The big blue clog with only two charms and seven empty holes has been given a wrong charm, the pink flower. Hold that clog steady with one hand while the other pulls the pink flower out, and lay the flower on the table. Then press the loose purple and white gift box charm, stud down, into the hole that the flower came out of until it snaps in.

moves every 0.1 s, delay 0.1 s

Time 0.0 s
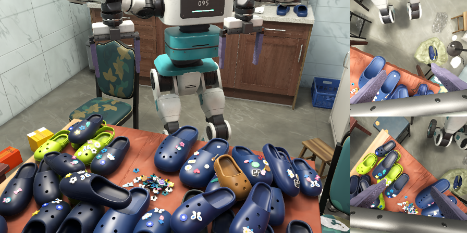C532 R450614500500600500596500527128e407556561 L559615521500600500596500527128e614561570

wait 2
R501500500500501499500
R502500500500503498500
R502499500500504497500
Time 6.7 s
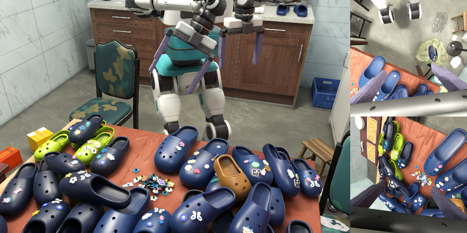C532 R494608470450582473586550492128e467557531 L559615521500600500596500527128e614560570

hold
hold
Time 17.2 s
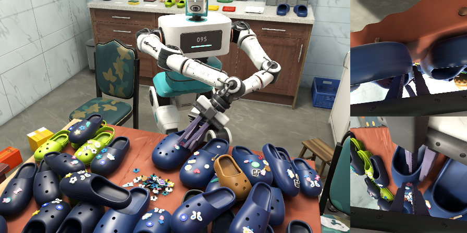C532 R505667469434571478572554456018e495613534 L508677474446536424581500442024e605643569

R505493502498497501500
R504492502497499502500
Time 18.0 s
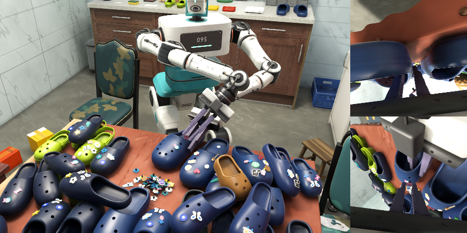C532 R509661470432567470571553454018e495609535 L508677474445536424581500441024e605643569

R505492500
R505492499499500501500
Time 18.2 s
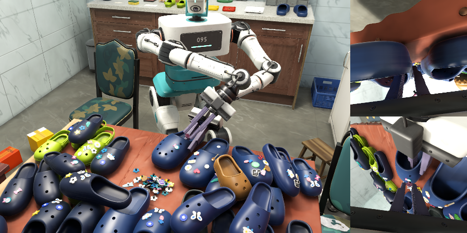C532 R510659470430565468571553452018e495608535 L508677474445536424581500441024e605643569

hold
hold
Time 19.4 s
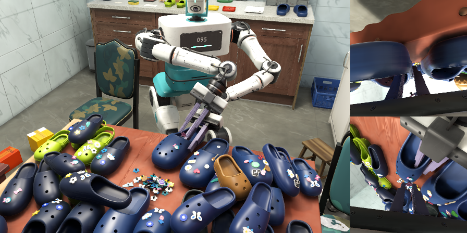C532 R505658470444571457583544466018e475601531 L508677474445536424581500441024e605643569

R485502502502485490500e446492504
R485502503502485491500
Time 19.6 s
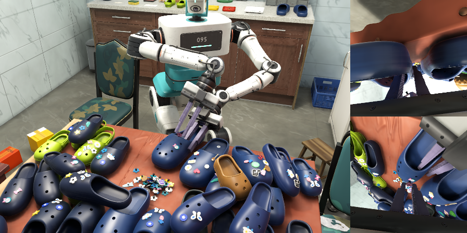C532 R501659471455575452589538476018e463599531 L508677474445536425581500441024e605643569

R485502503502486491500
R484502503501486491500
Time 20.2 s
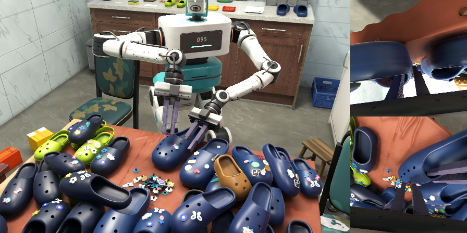C532 R491659473491583445598517509018e429602540 L508677474445536425581500441024e605643569

R484503504501486490500
R480510505501487491500
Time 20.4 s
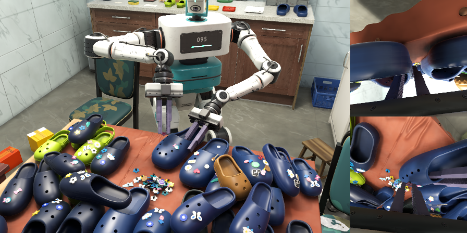C532 R488660473503583445597510520018e420604545 L508677474445536425581500441024e605643569

R475518506501490493500
R474526505500494496500
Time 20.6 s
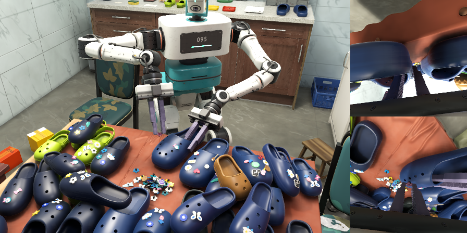C532 R484662475514583446595503530018e411608552 L508677474445536425581500441024e605643569

R475532505
R477533504
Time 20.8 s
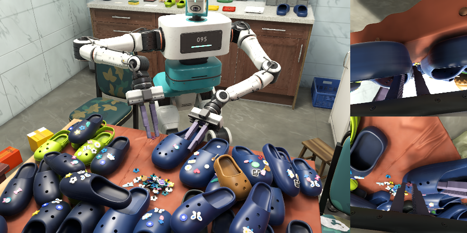C532 R478667476520583447594500535018e406612558 L508677474445536424581500441024e605643569

R480530503
R489522502
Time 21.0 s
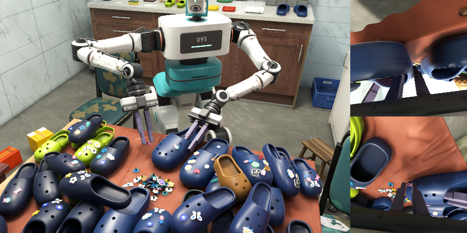C532 R473674477520583447594500535018e403615562 L508677474445536425581500441024e605643569

R496515501
R499508501
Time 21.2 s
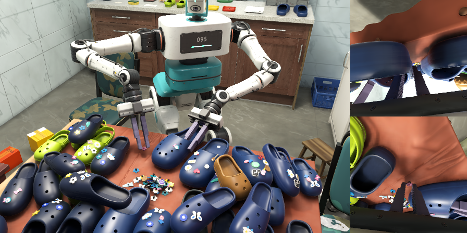C532 R470680477520583447594500535018e401616563 L508677474445536424581500441024e605643569

R500503500500500500513
Re502496499
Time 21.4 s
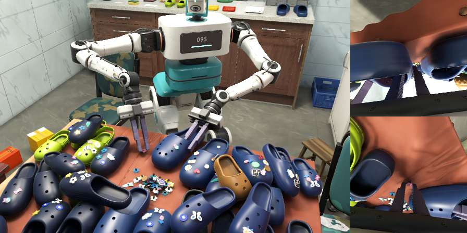C532 R470682478520583447594500535018e401617563 L508677474445536424581500441024e605643569

R500499500
hold
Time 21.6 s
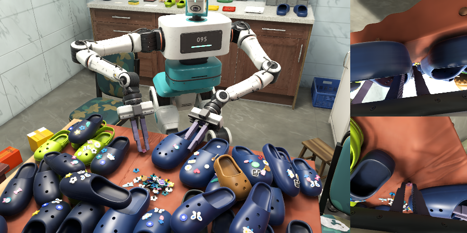C532 R470682478520583447594500535018e401616563 L508677474445536424581500441024e605643569

hold
hold
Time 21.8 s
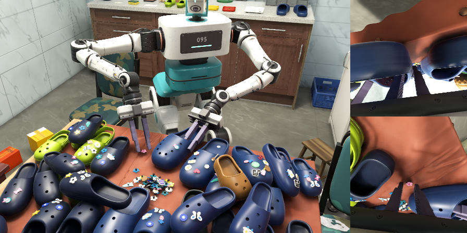C532 R470682478520583447594500535031e401616563 L508677474445536424581500441024e605643569

hold
hold
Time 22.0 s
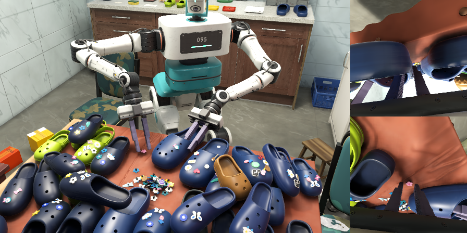C532 R470682478520583447594500535031e401616563 L508677474445536424581500441024e605643569

hold
hold
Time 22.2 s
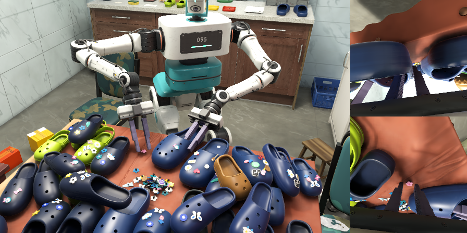C532 R470682478520583447594500535031e401616563 L508677474445536424581500441024e605643569

hold
R501493499
R501484499
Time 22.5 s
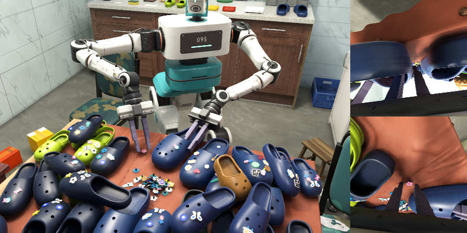C532 R470682478520583447594500535031e401616563 L508677474445536424581500441024e605643569

R501472497
R503466492500499501495
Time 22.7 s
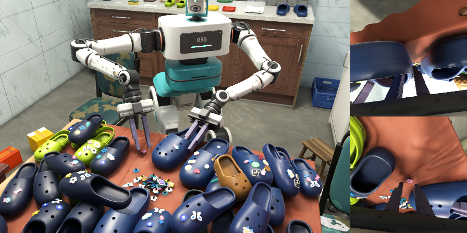C532 R470678477520582447594500535031e401615563 L508677474445536424581500441024e605643569

R510469478497498503500
R516479465494498505500
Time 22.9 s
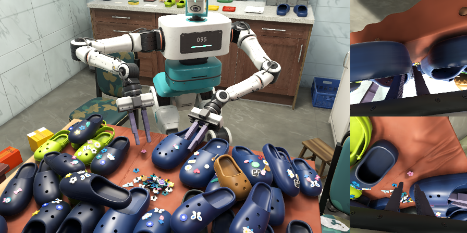C532 R471671476520583447593500536031e402614562 L508677474445536424581500441024e605643569

R520489457492497506500
R522496454491497506500e530493470
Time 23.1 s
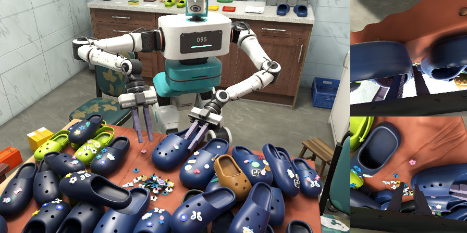C532 R474666468518581444593505538026e407612557 L508677474445536424581500441024e605643569

R521503454492497505500e531496472
R519509457494498504500e531500475
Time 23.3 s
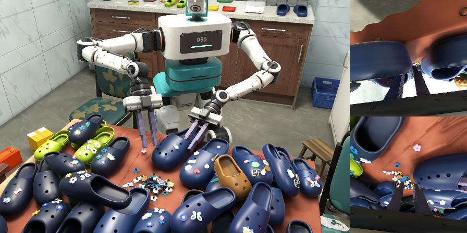C532 R479665458516578440591512539026e413610550 L508677474445536424581500441024e605643569

R516516463496499503500e529504479
R513520469497499502500e526506483
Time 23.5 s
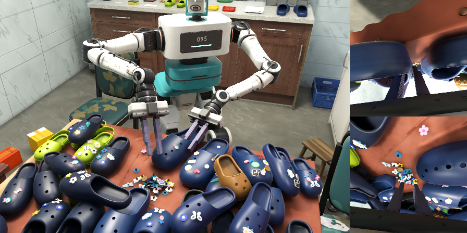C532 R483666448514576437590516540026e420610544 L508677474445536424581500441024e605643569

R509518478e519507488
R505513486
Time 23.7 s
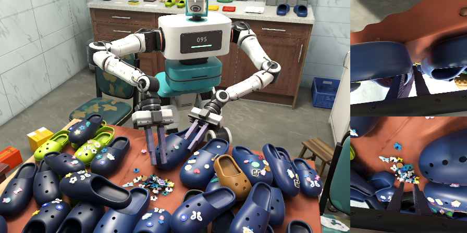C532 R486670441513575436589519541026e426611540 L508677474445536424581500441024e605643569

R502507493
hold
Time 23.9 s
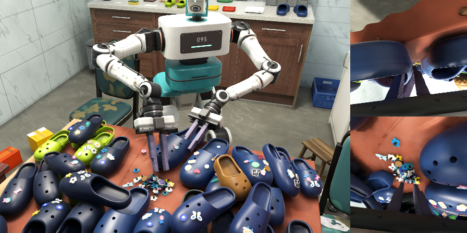C532 R487673439513575436589519541026e429612538 L508677474445536424581500441024e605643569

R500500500
hold
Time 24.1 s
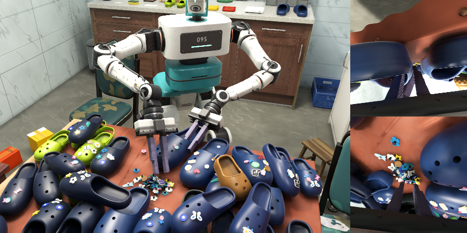C532 R487674438513575435589519541026e430613538 L508677474445536424581500441024e605643569

R500501499
R500504496499500499500
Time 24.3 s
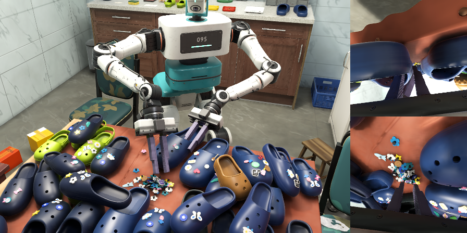C532 R487674438513575435589519541026e430613538 L508677474445536424581500441024e605643569

R500508494
R500509493
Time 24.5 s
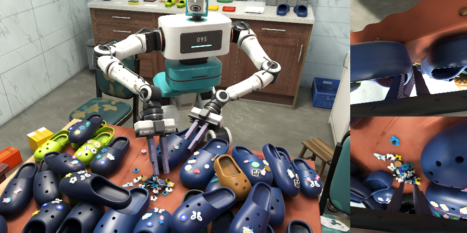C532 R487675436514574435590519540026e430613538 L508677474445536424581500441024e605643569

R501508493500500499500
R500507494
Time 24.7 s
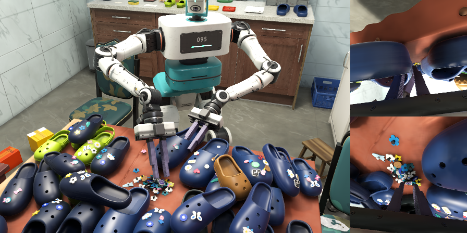C532 R487677435514574435589519541026e431614537 L508677474445536424581500441024e605643569

R500505496
R501502498
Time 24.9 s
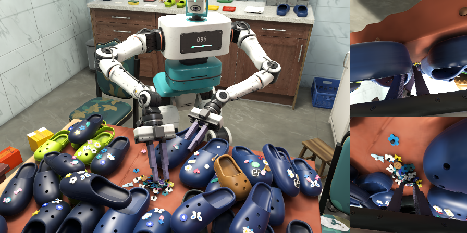C532 R487678434515574435590518540026e432615536 L508677474445536424581500441024e605643569

hold
R500500500
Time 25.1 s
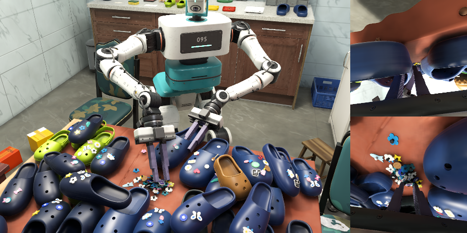C532 R488679433515574435590518541026e433616536 L508677474445536424581500441024e605643569

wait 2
R500501499
R500502499
R500502500
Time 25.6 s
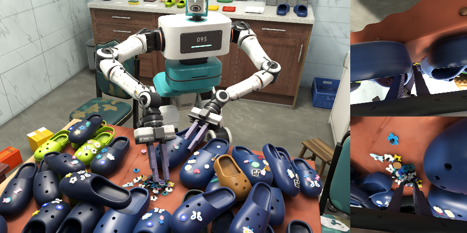C532 R488679433515574435590518540026e433616536 L508677474445536424581500441024e605643569

hold
hold
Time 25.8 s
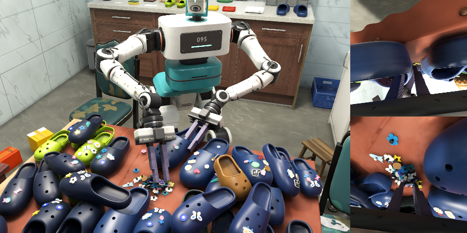C532 R488679433515574435590518540026e433616536 L508677474445536424581500441024e605643569

R500500500500501500497
hold
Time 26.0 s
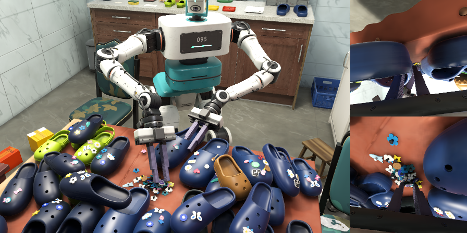C532 R487679433515574434590518540026e433616536 L508677474445536424581500441024e605643569

hold
hold
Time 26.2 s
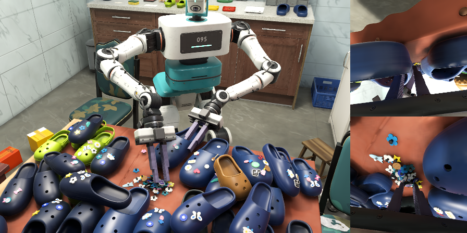C532 R488679433514574434590518540026e433616536 L508677474445536424581500441024e605643569

hold
R500500500500500500497
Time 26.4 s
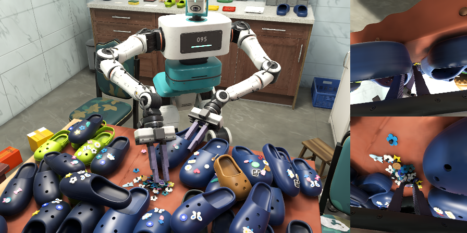C532 R488679433514574434590518540023e433616536 L508677474445536424581500441024e605643569

R500500500500500500497
R500500500500500500497
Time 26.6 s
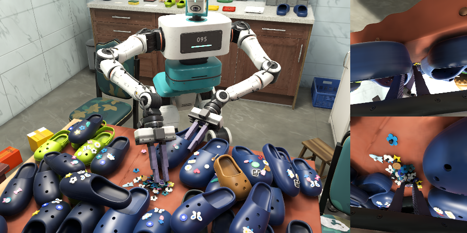C532 R488679433514574434590518540022e433616536 L508677474445536424581500441024e605643569

hold
R500500500500500500497
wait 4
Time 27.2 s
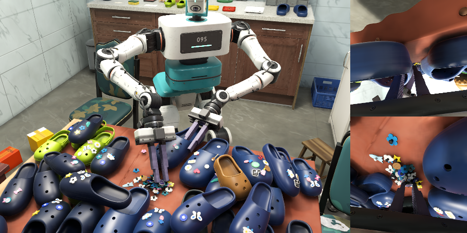C532 R488679433514574434590518540020e433616536 L508677474445536424581500441024e605643569

hold
hold
R500499500
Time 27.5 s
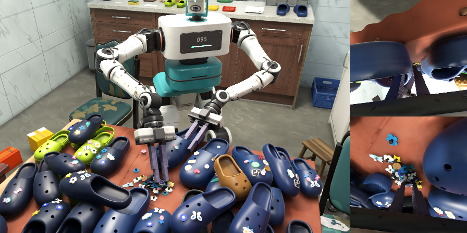C532 R488679433514574434590518540020e433616536 L508677474445536424581500441024e605643569

R499496501
R499491502
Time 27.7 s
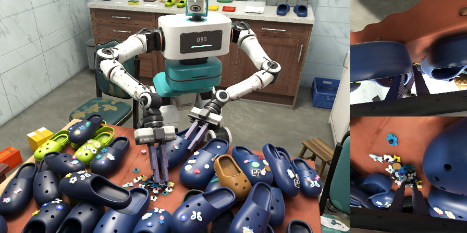C532 R488679433514574434590518540020e433616536 L508677474445536424581500441024e605643569

R500485505
R502480508 L500500500500500500497
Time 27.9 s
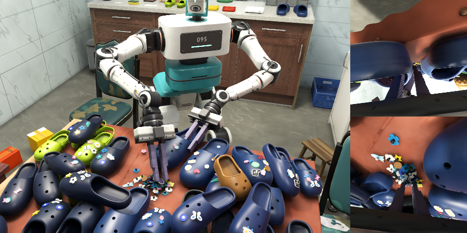C532 R487678434514574434590518540020e432615536 L508677474445536424581500441024e605643569

R503471511 L501500500
R506465516501501501500 L501500499
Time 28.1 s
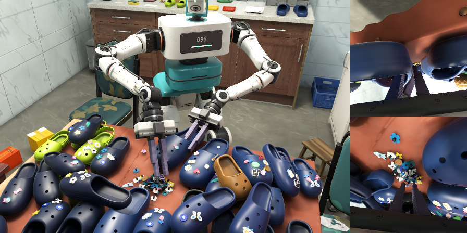C532 R488673435514574434590518540020e431614537 L508677474445536424581500441024e605643569

R512469524503504502500e503478501 L501500499500500500497
R517478530506508504500e513477497
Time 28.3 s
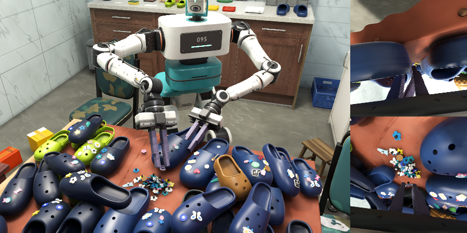C532 R489665439513574434590518539020e429611538 L508677474445536424581500441021e605643569

R519489532509512505500
R520497532510513506500
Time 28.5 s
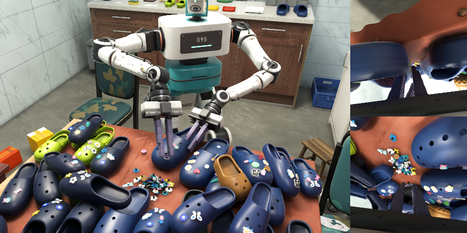C532 R493660445508577437592519535020e431605538 L508677474445536424581500441018e605643569

R521502532510513506500
R520503531510513505500
